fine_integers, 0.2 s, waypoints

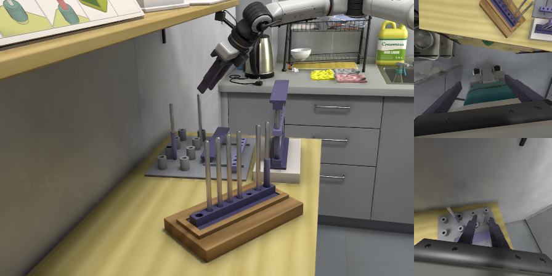R 569 -557 205, 53 -37 -76, -58 -81 0, 35. L 210 35 327, 0 0 -100, 0 -100 0, 128. Camera 600 650 493, -2 -94 -35, -100 4 -4
56867,-55718,20472,26367,-8490,9661,3452,21012,3460,32741,-31415,2,2,12800

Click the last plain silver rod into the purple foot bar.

59204,-57476,16641,26353,-8502,9664,2452,21122,3443,32722,-31416,-36,8,12800
